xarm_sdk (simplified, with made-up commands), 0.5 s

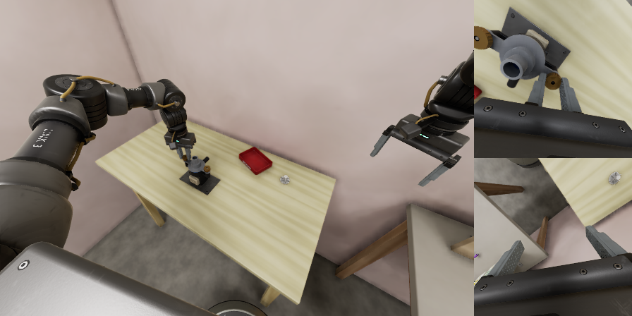R 558 -282 331, 0 0 -100, 64 77 0, 110. L 595 410 126, 0 0 -100, -10 99 0, 25. Base. Camera 128 24 676, 68 21 -71, 30 -95 0
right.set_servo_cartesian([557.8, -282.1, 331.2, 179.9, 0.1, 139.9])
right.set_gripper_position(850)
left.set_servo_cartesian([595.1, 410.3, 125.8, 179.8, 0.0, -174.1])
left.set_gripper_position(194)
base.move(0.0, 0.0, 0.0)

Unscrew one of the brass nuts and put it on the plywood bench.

right.set_servo_cartesian([558.1, -281.8, 330.7, 179.9, 0.0, 139.9])
left.set_servo_cartesian([595.5, 410.5, 125.9, 180.1, -0.1, -177.4])
left.set_gripper_position(310)
base.move(0.1, 0.0, 0.0)
